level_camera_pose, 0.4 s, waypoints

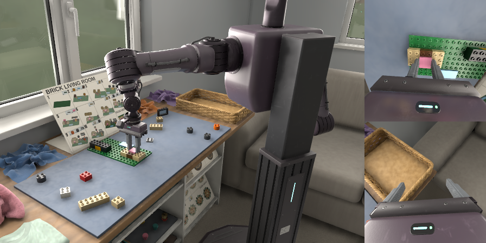R 417 525 1586, -13 74 66, 98 -1 20, 110. L -186 631 1125, 0 100 0, -87 0 49, 31. Base. Camera 683, 1 41 91, 100 -3 0
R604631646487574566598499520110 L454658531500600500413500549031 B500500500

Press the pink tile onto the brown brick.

R604631647487574566598499520110 L453658531500600500413500549046
